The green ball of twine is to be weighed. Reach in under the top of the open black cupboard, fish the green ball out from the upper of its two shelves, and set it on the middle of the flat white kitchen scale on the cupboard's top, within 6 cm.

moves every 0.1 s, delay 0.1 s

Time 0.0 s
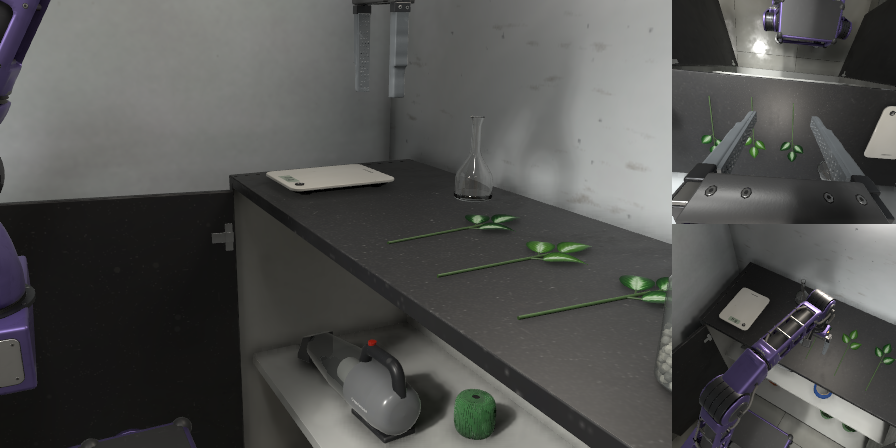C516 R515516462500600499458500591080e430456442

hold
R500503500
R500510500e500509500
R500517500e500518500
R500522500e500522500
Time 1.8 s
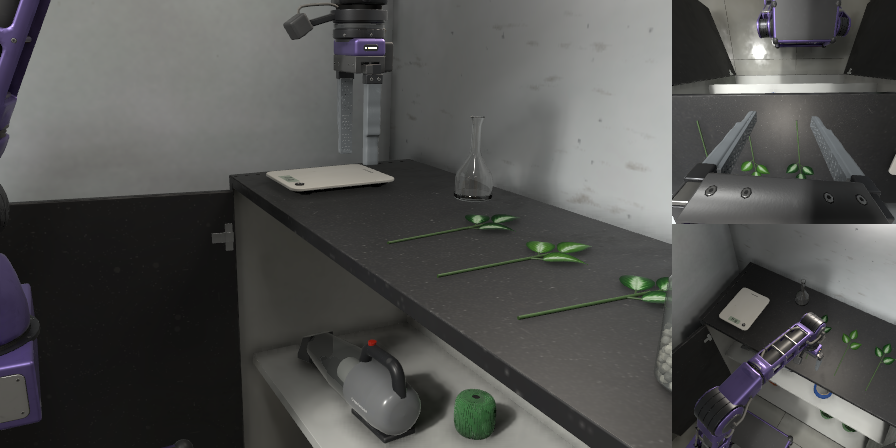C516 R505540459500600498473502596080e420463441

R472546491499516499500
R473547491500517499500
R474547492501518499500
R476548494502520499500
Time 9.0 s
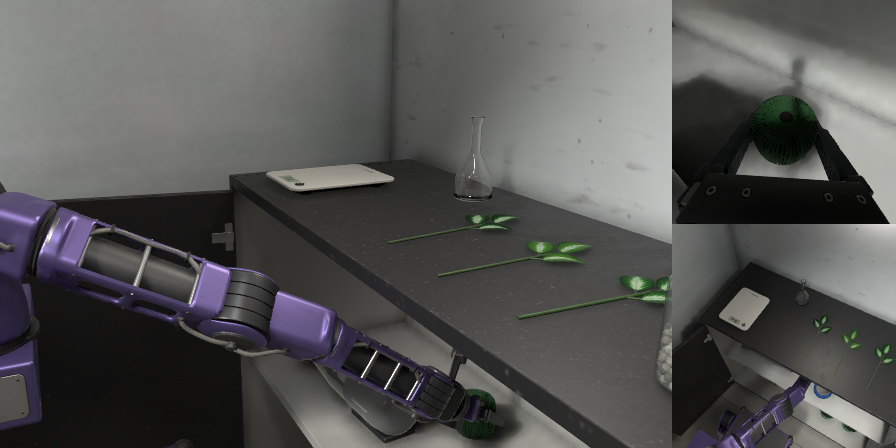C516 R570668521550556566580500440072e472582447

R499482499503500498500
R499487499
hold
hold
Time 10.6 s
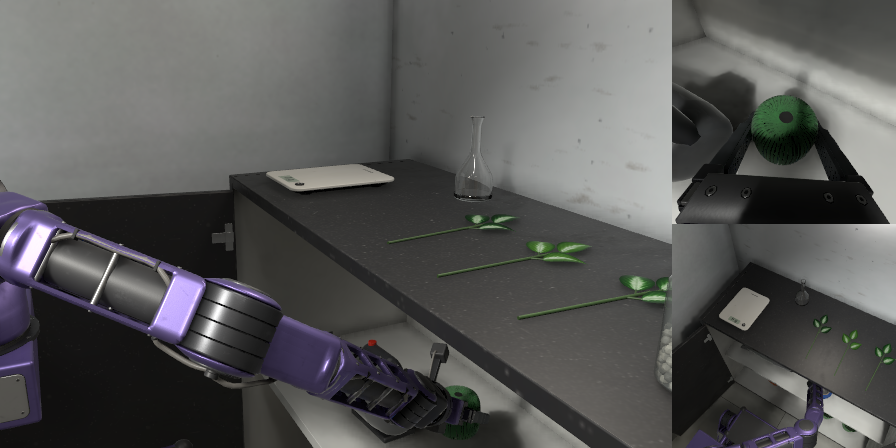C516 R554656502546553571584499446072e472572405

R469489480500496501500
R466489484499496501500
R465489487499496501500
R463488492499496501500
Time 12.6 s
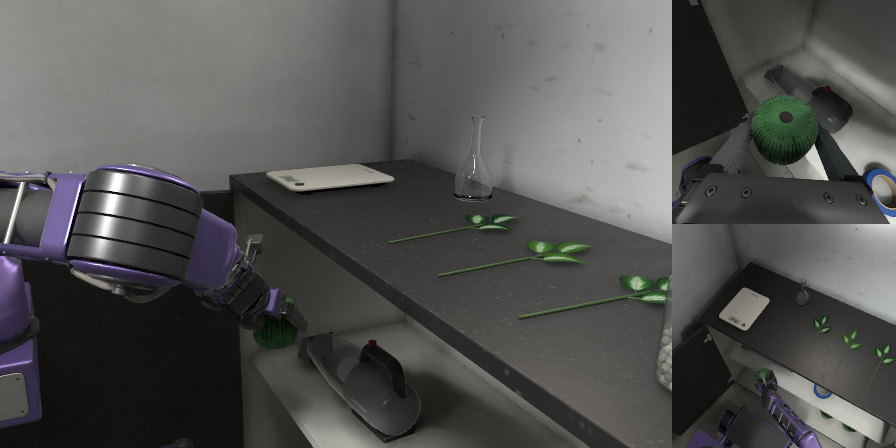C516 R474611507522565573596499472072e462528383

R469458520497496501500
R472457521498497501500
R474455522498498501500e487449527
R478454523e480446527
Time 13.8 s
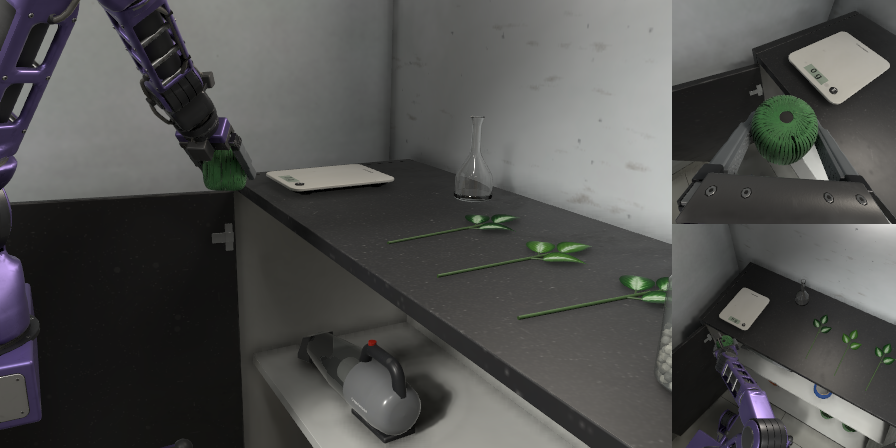C516 R457554541519567571597499475072e440475416

R534481538504504499500
R540490538504505499500
R543498537504505499500
R544505535503504499500
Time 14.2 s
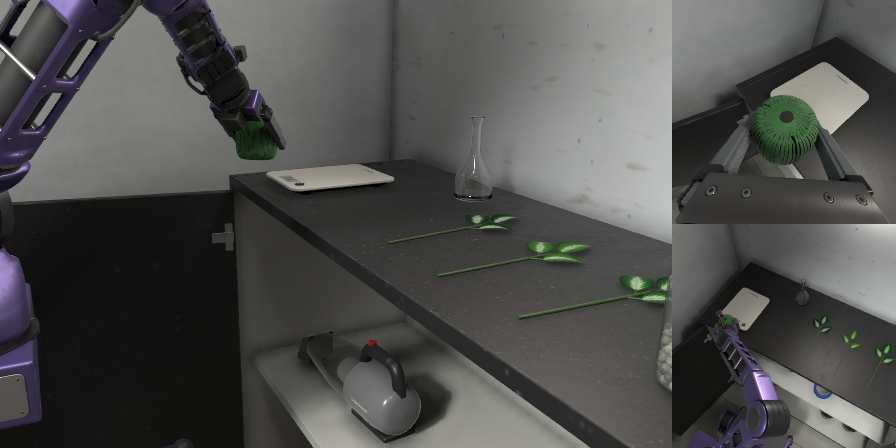C516 R472547557524563574595500469072e449480429

R544509534503504498500
R545512532503504498500e522525530
R542514529503504499500e521528527
R537514524503504499500e517525523
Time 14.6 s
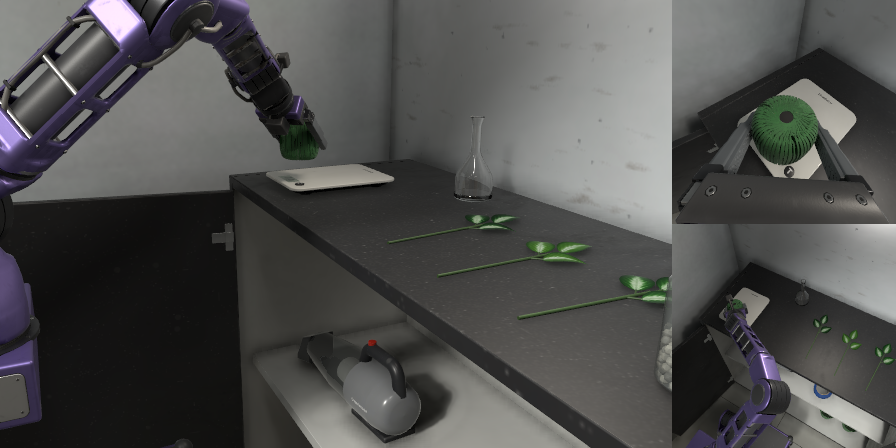C516 R491551571529560575593500464072e460491442

R529512519e512520519
R522509513501502499500e508514514
R514506508
R507502504
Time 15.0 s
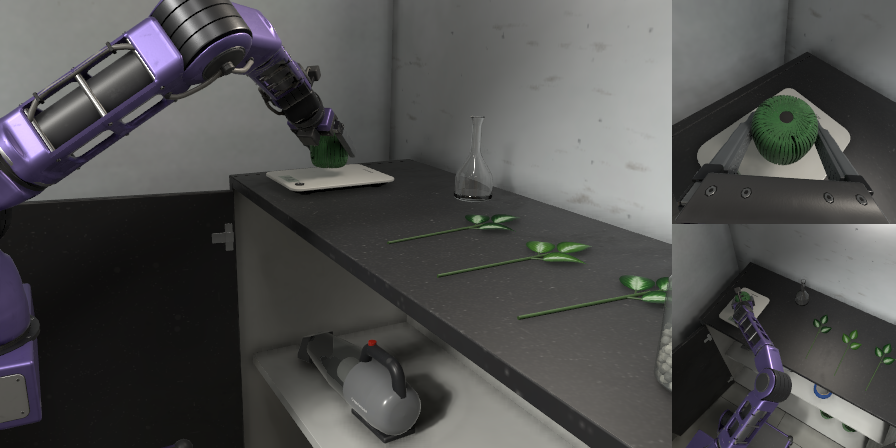C516 R502556579532558575592500461072e464498448

hold
R500500500
hold
hold
R500504500501501500500
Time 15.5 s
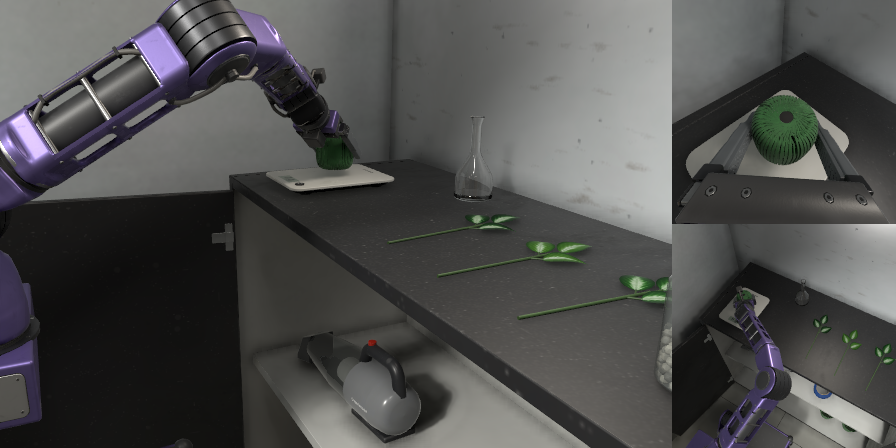C516 R503556580532558575592500461072e464499448

R500508500
R499509500
R499508500
R500505500
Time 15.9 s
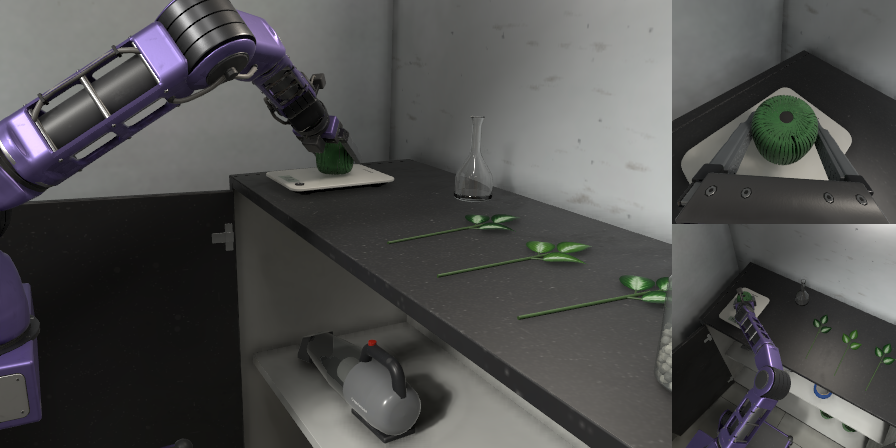C516 R503559580533557575592500460072e464499449

R501503499500500500510
hold
R500501500
hold
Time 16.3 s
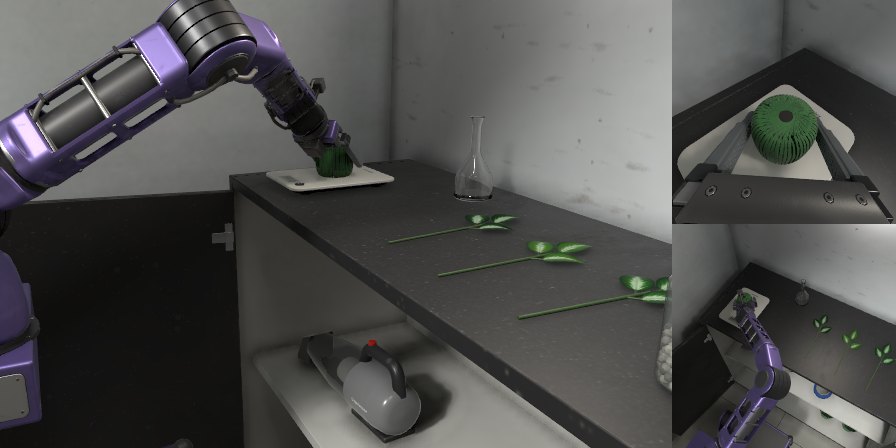C516 R503560579533557575592500460080e464499449

R500499499
R498494494
R495487488
R492478481
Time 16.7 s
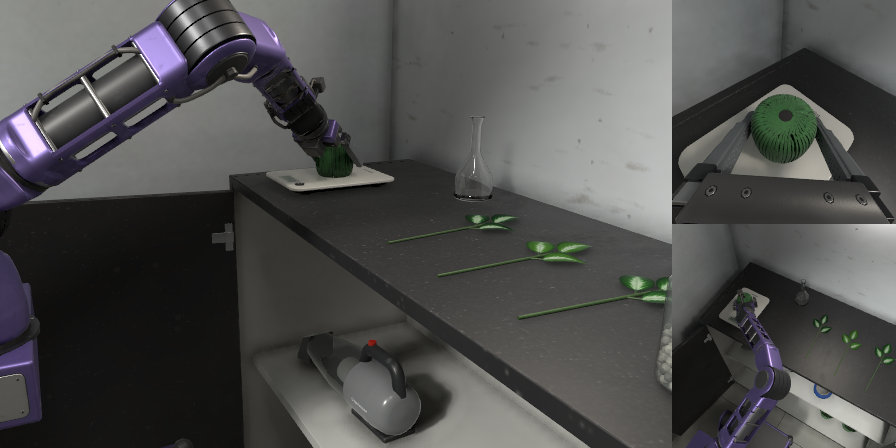C516 R503560579533557575592500460080e463498448

R490471476
R488465471
R487464469
R489470473
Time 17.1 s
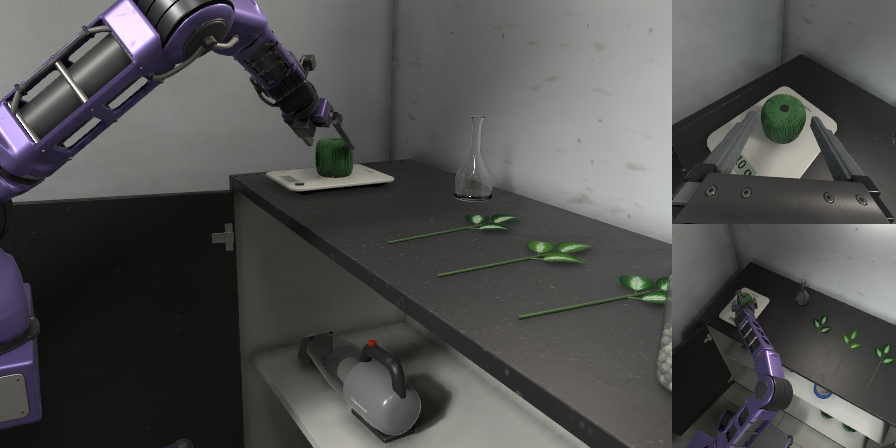C516 R498546567533557575592500460080e456487434

R492478481
R496488490
hold
hold
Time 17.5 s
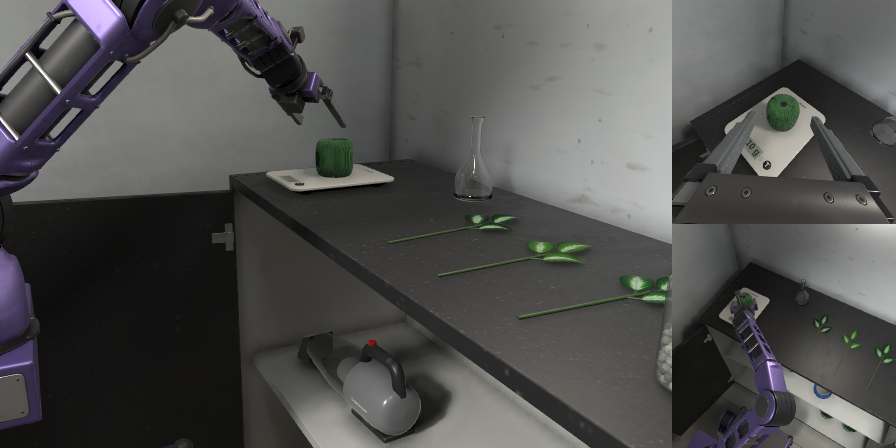C516 R495538560533557575592500460080e454484428

hold
hold
hold
hold
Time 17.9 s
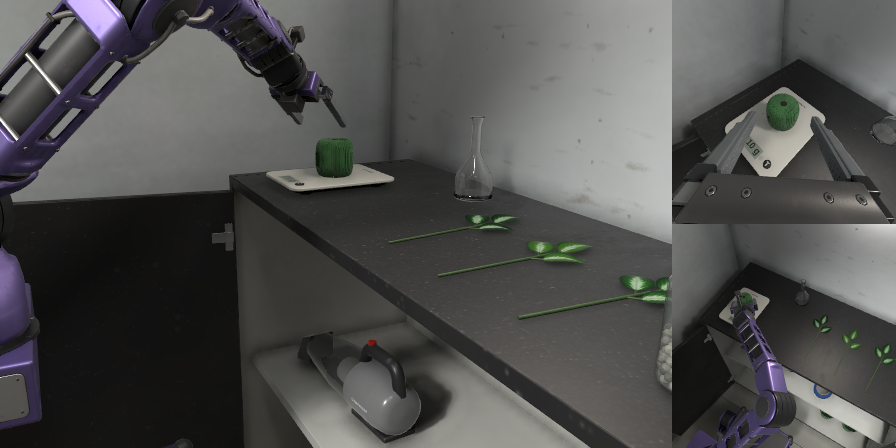C516 R495538560533557575592500460080e454484428

hold
hold
hold
hold
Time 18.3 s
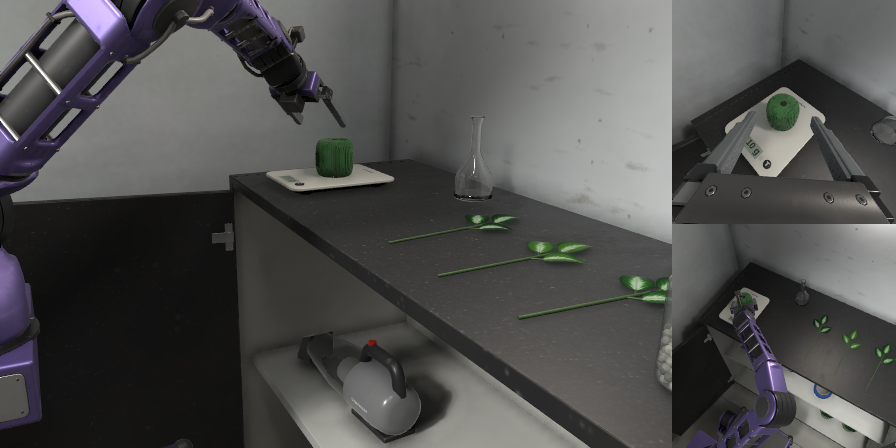C516 R495538560533557575592500460080e454484428

done
